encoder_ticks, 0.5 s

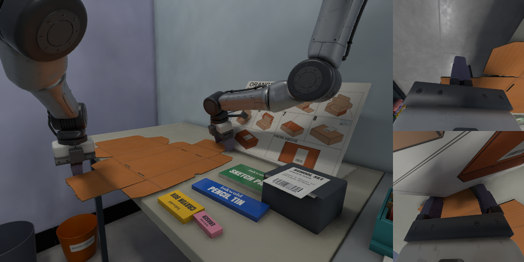R joints 3 -5 1 79 -24 -83 116, 404 -257 25, -1 -33 -94, -92 38 -12, 73. L joints 35 18 -57 44 44 -57 17, 538 246 0, 7 0 -100, -10 -99 0, 0. Torso joints 559. Base. Camera -85 368 260, 70 -67 -23, -69 -72 1
2076,1992,2058,2951,1771,1107,3370,73,2449,2258,1401,2550,2550,1399,2237,0,559,0,0,2048

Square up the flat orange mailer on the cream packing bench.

2074,1984,2072,2955,1769,1120,3407,37,2448,2260,1401,2552,2550,1398,2237,0,559,0,0,2048
